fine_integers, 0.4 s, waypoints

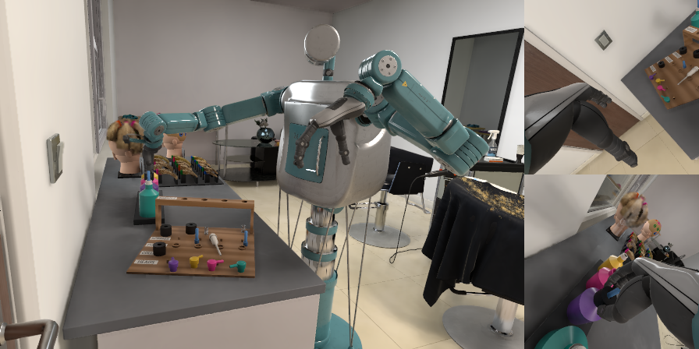R 570 -361 151, 0 0 -100, -32 -95 0, 32, tips 14 21 124, 25 68 126, 7 67 126. L 438 381 338, 0 0 -100, -97 26 0, 96, tips 15 12 123, 21 -106 124, 4 -106 125. Base. Camera 976 883 476, -58 -78 -24, -81 59 6
57016,-36145,15095,30977,-5056,31,3157,1427,2078,12403,2464,6790,12570,658,6680,12572,43819,38086,33843,-19130,24920,13,9600,1516,1197,12310,2121,-10564,12425,412,-10618,12530,0,0,0

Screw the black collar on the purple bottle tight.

57033,-36139,14992,30626,6882,-60,4661,1519,1712,12407,2369,7756,12547,654,7880,12484,43814,38062,33866,-19131,24919,18,9600,1516,1193,12311,2122,-10561,12426,412,-10614,12531,1,3,-1
